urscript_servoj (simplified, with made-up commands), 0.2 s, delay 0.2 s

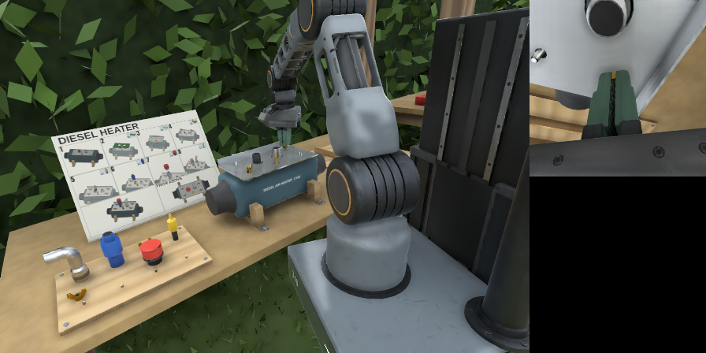R joints 88 22 97 0 61 -141, 73 -462 160, 0 0 -100, 80 -60 0, 2. Torso joints 412. Base. Camera 308 394 429, -17 -90 -40, -97 22 -8
servoj([1.5417, 0.3911, 1.6950, -0.0011, 1.0599, -2.4671])
rq_move(249)
set_torso([0.412])
set_base([0.000, 0.000, 0.0000])

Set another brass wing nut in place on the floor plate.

servoj([1.5417, 0.3949, 1.7017, -0.0010, 1.0491, -2.3670])
rq_move(255)
set_base([0.000, 0.000, 0.0002])
